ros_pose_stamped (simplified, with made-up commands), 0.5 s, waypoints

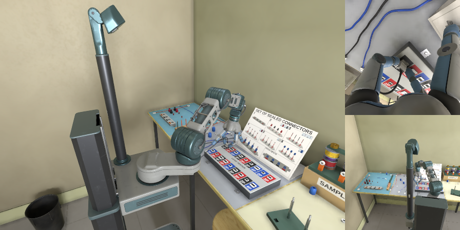R 594 156 64, -22 -2 -98, 7 -100 1, 27, tips 0 -23 158, 120 0 142, 0 23 157, -118 0 143. Base. Camera -75 -686 731, 31 86 -40, 93 -36 -5
pose: {position: {x: 0.5941, y: 0.1555, z: 0.0643}, orientation: {x: 0.993, y: 0.035, z: -0.109, w: 0.007}}
gripper: {position: 0.0269}
thumb: {thumb_x: 0.0000, thumb_y: -0.0231, thumb_z: 0.1576}
index: {index_x: 0.1199, index_y: 0.0000, index_z: 0.1417}
middle: {middle_x: 0.0000, middle_y: 0.0228, middle_z: 0.1573}
ring: {ring_x: -0.1184, ring_y: 0.0000, ring_z: 0.1430}
base: {forward: 0.0000, left: 0.0000, turn_left: 0.000}

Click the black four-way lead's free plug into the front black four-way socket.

pose: {position: {x: 0.7036, y: 0.1610, z: 0.2234}, orientation: {x: 0.994, y: 0.035, z: 0.101, w: -0.005}}
gripper: {position: 0.0285}
thumb: {thumb_x: 0.0000, thumb_y: -0.0241, thumb_z: 0.1576}
index: {index_x: 0.1242, index_y: 0.0000, index_z: 0.1377}
middle: {middle_x: 0.0000, middle_y: 0.0247, middle_z: 0.1579}
ring: {ring_x: -0.1244, ring_y: 0.0000, ring_z: 0.1380}
base: {forward: 0.0001, left: 0.0000, turn_left: 0.000}
